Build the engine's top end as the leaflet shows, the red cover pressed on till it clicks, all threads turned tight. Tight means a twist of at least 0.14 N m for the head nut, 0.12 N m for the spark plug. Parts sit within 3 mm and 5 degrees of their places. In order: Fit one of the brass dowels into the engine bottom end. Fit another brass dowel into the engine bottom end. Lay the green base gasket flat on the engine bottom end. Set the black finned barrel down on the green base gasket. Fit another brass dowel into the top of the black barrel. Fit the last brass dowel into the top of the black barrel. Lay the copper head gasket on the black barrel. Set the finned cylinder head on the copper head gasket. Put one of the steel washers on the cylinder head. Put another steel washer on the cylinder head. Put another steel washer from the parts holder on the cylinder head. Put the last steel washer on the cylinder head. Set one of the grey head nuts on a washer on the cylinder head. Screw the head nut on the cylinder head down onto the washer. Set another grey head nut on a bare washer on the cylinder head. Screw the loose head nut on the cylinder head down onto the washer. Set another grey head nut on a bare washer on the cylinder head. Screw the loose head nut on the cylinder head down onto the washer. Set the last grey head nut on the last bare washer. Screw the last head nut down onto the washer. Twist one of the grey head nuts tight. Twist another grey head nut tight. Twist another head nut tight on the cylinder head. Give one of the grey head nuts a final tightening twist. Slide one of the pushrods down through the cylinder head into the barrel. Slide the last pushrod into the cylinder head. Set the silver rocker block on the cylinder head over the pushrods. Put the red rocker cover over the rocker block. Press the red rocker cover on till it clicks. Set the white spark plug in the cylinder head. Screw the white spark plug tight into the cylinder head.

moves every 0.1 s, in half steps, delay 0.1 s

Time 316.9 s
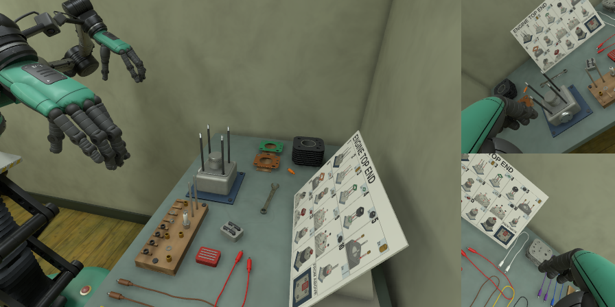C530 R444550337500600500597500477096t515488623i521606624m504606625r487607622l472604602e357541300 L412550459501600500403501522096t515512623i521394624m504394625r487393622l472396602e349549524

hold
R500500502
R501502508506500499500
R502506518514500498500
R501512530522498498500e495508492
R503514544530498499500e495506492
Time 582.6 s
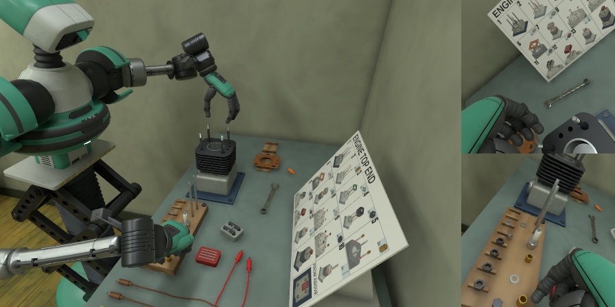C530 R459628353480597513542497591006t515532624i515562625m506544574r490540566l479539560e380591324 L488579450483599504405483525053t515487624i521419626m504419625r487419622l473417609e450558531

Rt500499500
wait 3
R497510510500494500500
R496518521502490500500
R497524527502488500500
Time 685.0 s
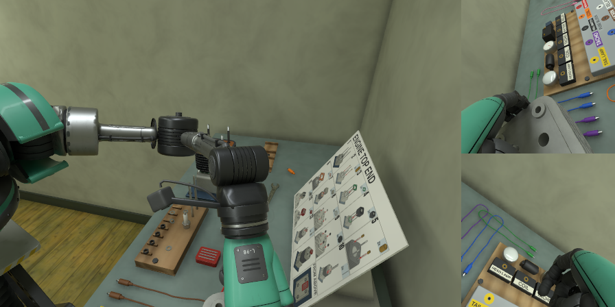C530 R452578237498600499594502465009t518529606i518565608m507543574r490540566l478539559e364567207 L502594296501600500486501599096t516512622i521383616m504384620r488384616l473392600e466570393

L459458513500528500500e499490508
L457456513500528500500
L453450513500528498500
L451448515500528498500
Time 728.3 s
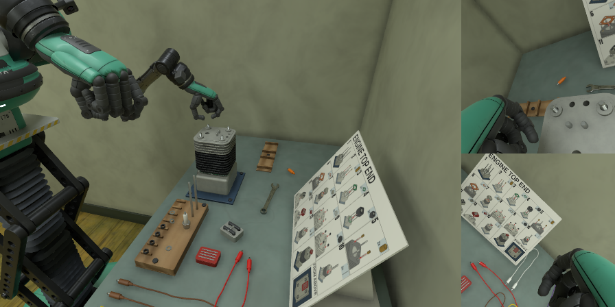C530 R452543346498600499600502490009t518529606i518565608m507543574r490540566l479539560e374541304 L479586457502600498404501471010t518471606i517436608m506457574r490460566l478461559e392575495

L505486491500538500500
L505486491500538500500
L505488491500536500500
L505486491502536500500
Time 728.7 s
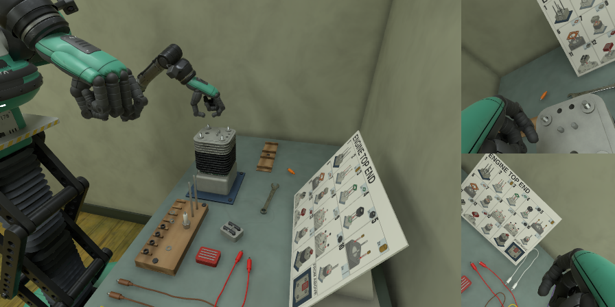C530 R452543346498600499600502490009t518529606i518565608m507543574r490540566l479539560e374541304 L480583455501600498400501498010t518471606i517436608m506457574r490460566l478461559e392573499

L505486491502536500500
L505486491500536500500
L503486492500536502500
L503488494500532502500
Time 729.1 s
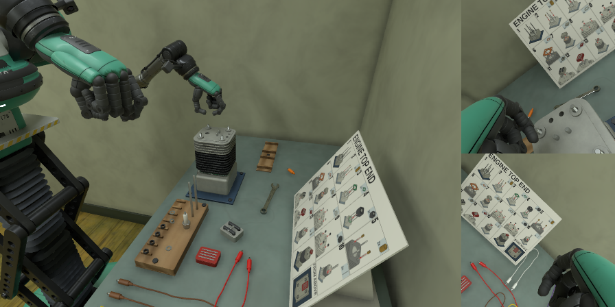C530 R452543346498600499600502490009t518529606i518565608m507543574r490540566l479539560e374541304 L481580453500600499403501524010t518471606i517436608m506457574r490460566l478461559e394570501

L503490494500528500500
L502492496500520500500
L500494498500514500500
L500496500500508500500
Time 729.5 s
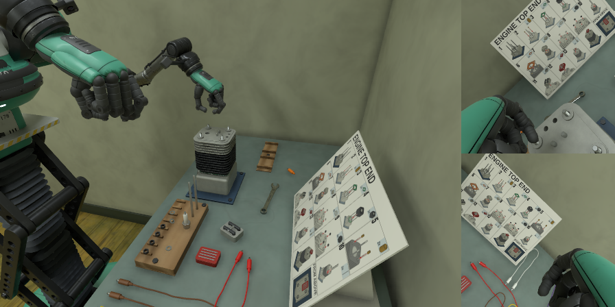C530 R452543346498600499600502490009t518529606i518565608m507543574r490540566l479539560e374541304 L482578452500600500409500541010t518471606i517436608m506457574r490460566l478461559e396568502

hold
hold
hold
B501503500
B502511500
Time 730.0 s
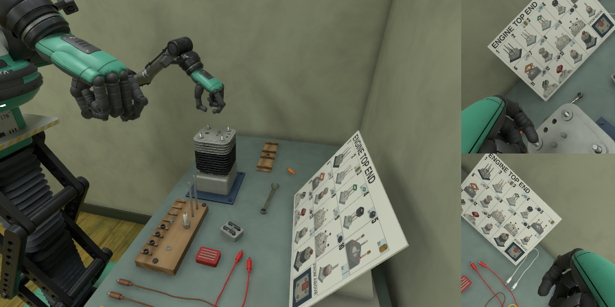C530 R452543346498600499600502490009t518529606i518565608m507543574r490540566l479539560e374541304 L482578452500600500410500543010t518471606i517436608m506457574r490460566l478461559e396568503

B505523499
B507536499
B510547499
B511554499
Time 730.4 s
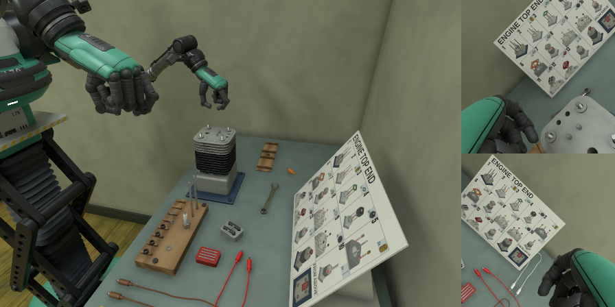C530 R457543354498600499599502490009t518529606i518565608m507543574r490540566l479539560e378541311 L486578460500600500410500543010t518471606i517436608m506457574r490460566l478461559e400568510

B512558498
B512560498
B512559498
B512555499
